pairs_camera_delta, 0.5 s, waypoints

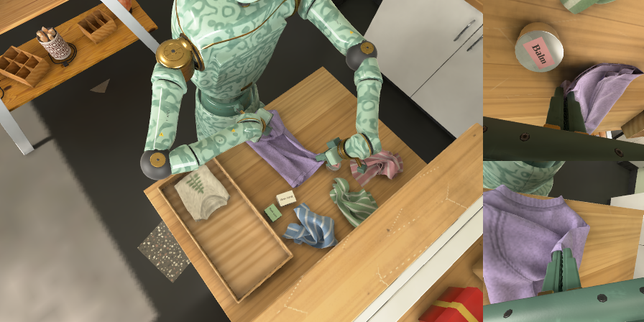R 93 -139 1066, 34 -17 93, 47 -83 -32, 2. L 286 -15 1030, -40 17 90, -77 46 -43, 3. Base. Camera 1011, -1 -34 -94

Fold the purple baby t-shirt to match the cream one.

R: position x=-13 y=+12 z=-2 rotation rx=-0.3 ry=-0.8 rz=-2.1 grip=-2 | L: position x=-8 y=+8 z=-1 rotation rx=+6.2 ry=-2.5 rz=-18.8 grip=+1 | base forward=+0 left=+0 turn_left=+0.0
